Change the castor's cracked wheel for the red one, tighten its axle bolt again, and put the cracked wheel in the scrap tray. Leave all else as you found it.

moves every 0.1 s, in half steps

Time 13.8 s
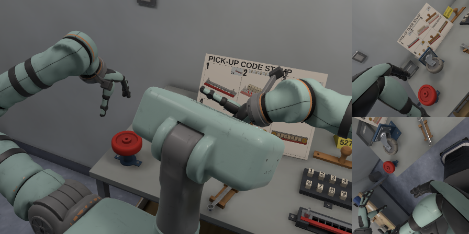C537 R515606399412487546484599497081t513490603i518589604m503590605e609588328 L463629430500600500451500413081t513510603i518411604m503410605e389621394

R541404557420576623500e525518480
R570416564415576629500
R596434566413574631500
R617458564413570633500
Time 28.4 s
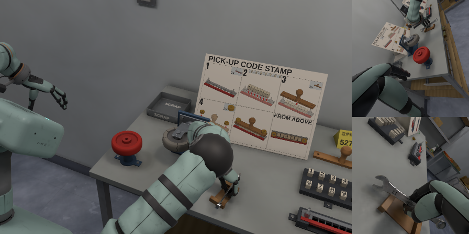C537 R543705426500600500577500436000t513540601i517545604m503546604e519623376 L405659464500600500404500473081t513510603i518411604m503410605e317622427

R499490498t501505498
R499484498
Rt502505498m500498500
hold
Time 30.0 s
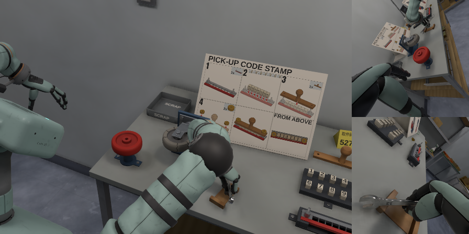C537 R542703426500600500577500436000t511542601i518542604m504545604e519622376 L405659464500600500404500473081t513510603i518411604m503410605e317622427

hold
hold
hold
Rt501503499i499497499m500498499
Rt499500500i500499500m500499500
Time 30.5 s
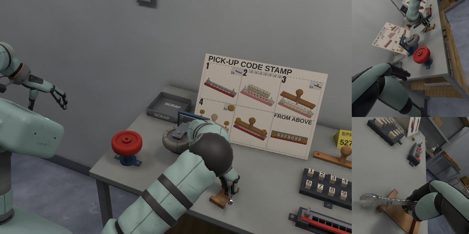C537 R542703426500600500577500436000t511542601i518542604m504545604e519622376 L405659464500600500404500473081t513510603i518411604m503410605e317622427

Rt500499500i500501500m500501500
Rt500498500i500502500m500502500
Rt500498500i500502500m500503500
Rt500497500i500503500m500503500
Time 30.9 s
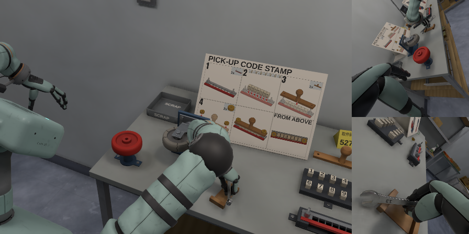C537 R542703426500600500577500436000t511540601i518545604m504547605e519622376 L405659464500600500404500473081t513510603i518411604m503410605e317622427

Rt501488502i500509500m500509500
Rt501484503i500511501m500509500
Rt502484503i499510501
Rt501490502m500504501
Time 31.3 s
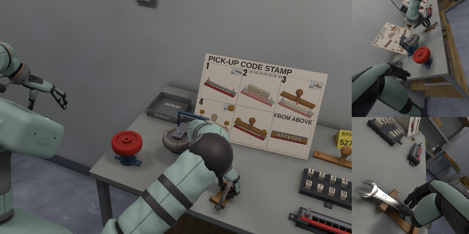C537 R542703426500600500577500436018t512526604i518556605m504556605e519622376 L405659464500600500404500473081t513510603i518411604m503410605e317622427

hold
Rm500501500
hold
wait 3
R499482498
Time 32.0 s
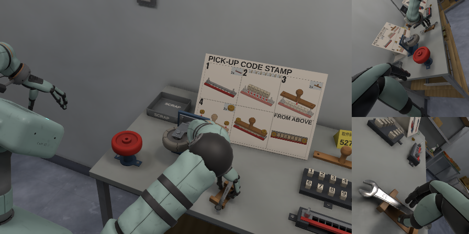C537 R542703426500600500577500436025t512520605i518558605m504558605e519622376 L405659464500600500404500473081t513510603i518411604m503410605e317622427

R500470500500498500500
R504480502500482500500e516508484
R506496505503466501500e529520478
R506508505503468501500e524518481
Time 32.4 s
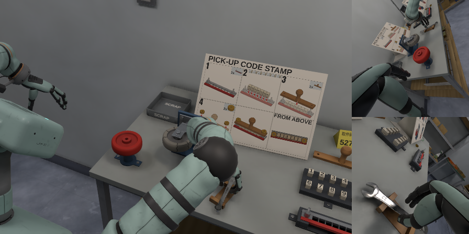C537 R543700427500600500585500447025t512520605i517558605m504558605e521622372 L405659464500600500404500473081t513510603i518411604m503410605e317622427

R505514504500478500500
R501518502500488500500
R499518498 L499498498
R499510498
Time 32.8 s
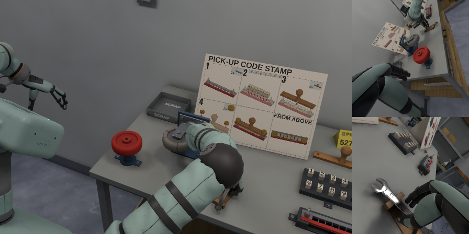C537 R544704428500600500590500456025t512520605i517558605m504558605e524625371 L405659464500600500404500473081t513510603i518411604m503410605e317622427

hold
hold
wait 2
Rt500504500i500497500m500498500
Rt500506500i500495500m500495500
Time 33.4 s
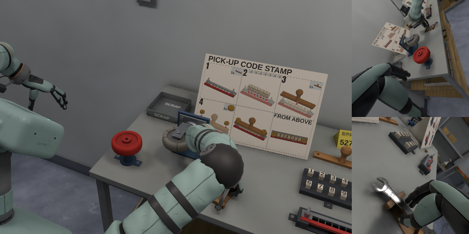C537 R544705428500600500590500456024t512521605i517557605m504558605e524625371 L405658464500600500404500473081t513510603i518411604m503410605e317622427

Rt500506500i500495500
Rt500506500i500495500m500495500
Rt500505500i500495500m500495500
Rt500506500i500495500m500495500
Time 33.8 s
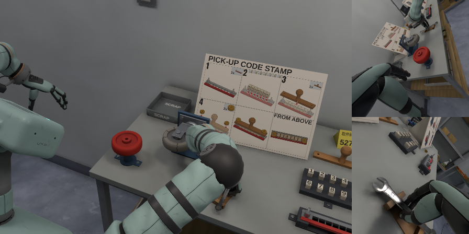C537 R544705428500600500590500456012t513528605i518552606m504552605e524625371 L405659464500600500404500473081t513510603i518411604m503410605e317622427

Rt500502500i500499500m500499500
Rt501508497i500496498m500499499
Rt501514495i500492497m500497498
Rt502518493i499489496m500495498
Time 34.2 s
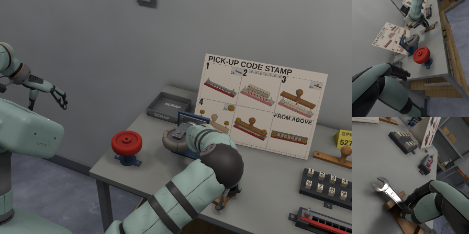C537 R544705428500600500590500456005t513532604i518549605m504550605e524625371 L405659464500600500404500473081t513510603i518411604m503410605e317622427

Rt501513494m500496498
Rt501509496i500492497m500496498
Ri500495498m500498499
R499490498
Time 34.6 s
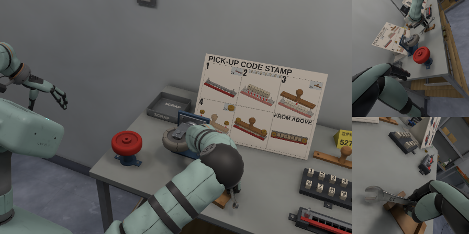C537 R544705428500600500590500456000t512541601i518544603m503546603e524625371 L405658464500600500404500473081t513510603i518411604m503410605e317622427

R499484498m500499500
hold
Rt502503499
R499494498t502502500i500497499m500500501
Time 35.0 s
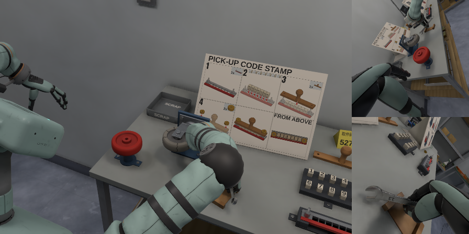C537 R544703428500600500590500456000t512541601i517544603m503546603e523624371 L405658464500600500404500473081t513510603i518411604m503410605e317622427

Rt502503499i500496499m500499500
Rt503504498i500495498
R499498496
hold
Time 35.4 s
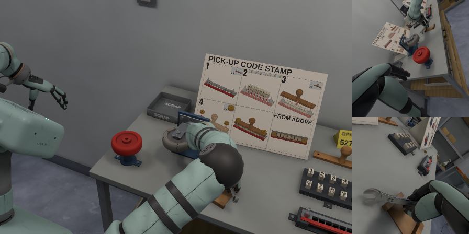C537 R544703428500600500590500456000t513540601i518544604m503546604e523624371 L405659464500600500404500473081t513510603i518411604m503410605e317622427

hold
R499496498t502504499
hold
hold
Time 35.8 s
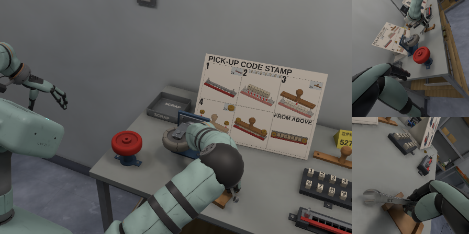C537 R544703428500600500590500456000t513540601i518544604m503546604e523624371 L405659464500600500404500473081t513510603i518411604m503410605e317622427

hold
hold
hold
hold
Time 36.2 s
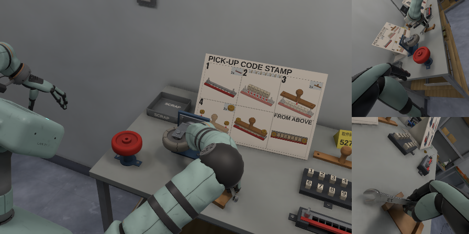C537 R544703428500600500590500456000t513540601i518544604m503546604e523624371 L405659464500600500404500473081t513510603i518411604m503410605e317622427

hold
R501496497
hold
hold
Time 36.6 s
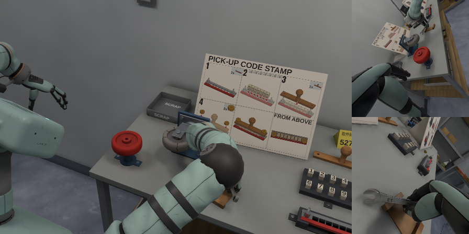C537 R544703427500600500590500456000t513540601i518544604m503546604e524624371 L405659464500600500404500473081t513510603i518411604m503410605e317622427

hold
R499498498
hold
R499498498
